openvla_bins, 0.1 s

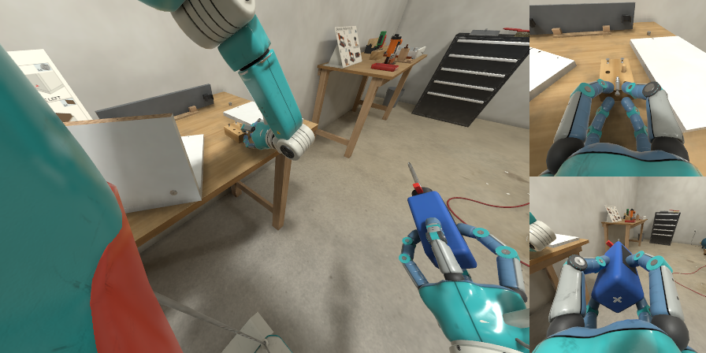R 252 84 254, 30 -66 69, 69 65 32, 34, tips 0 -23 122, 24 0 122, 0 25 122, -24 0 122. L -53 -146 589, -60 -29 74, 43 -90 0, 20, tips 0 17 123, 16 0 123, 0 -16 123, -17 0 123. Base. Head 45 42. Camera 324, 0 -74 -67

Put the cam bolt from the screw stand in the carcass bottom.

128 128 128 128 128 128 40 128 128 128 128 128 128 128 128 128 128 128 128 127 127 130 128 128 128 40 128 128 128 128 128 128 128 128 128 128 128 128 128 128 128 128 128
